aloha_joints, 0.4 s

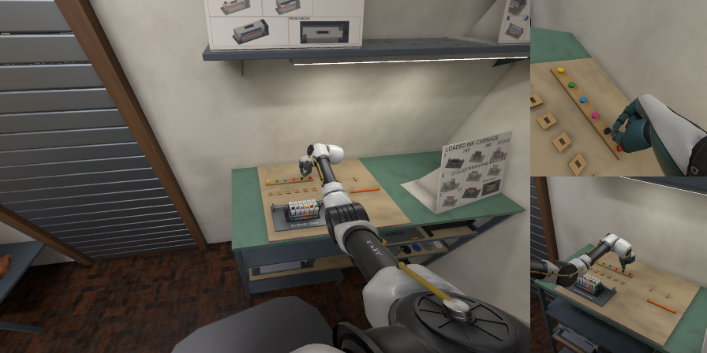R joints 46 23 50 33 -61 -28, 641 -420 54, 5 1 -100, 98 17 5, 0, tips 16 41 122, 17 53 123, 6 44 73, -10 40 65, -21 39 59. Torso joints 398. Base. Camera 77 -30 665, 69 -22 -69, -31 -95 0
[0.795, 0.398, 0.880, 0.583, -1.070, -0.488, 0.00, 0.016, 0.041, 0.122, 0.017, 0.053, 0.123, 0.006, 0.044, 0.073, -0.010, 0.040, 0.065, -0.021, 0.039, 0.059, 0.398, 0.000, 0.000, 0.000]

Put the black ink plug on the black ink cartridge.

[0.796, 0.393, 0.868, 0.582, -1.060, -0.492, 0.07, 0.015, 0.031, 0.125, 0.016, 0.062, 0.126, 0.006, 0.044, 0.074, -0.010, 0.040, 0.066, -0.021, 0.039, 0.060, 0.398, 0.000, 0.000, 0.000]
